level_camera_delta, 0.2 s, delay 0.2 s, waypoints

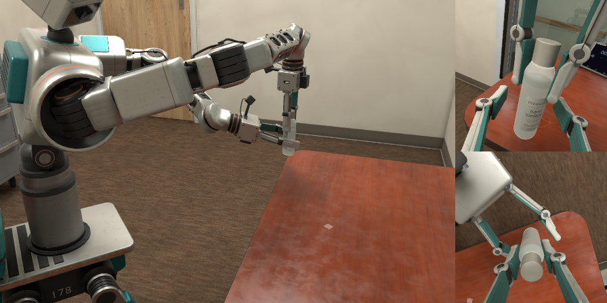R 193 539 1341, 0 100 0, 45 0 89, 37. L 204 591 1340, 96 27 -1, -1 -1 -100, 81. Camera 700, 0 43 90, 100 1 0

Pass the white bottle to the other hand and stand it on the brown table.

R501500497500500500490 L458488500500498500499
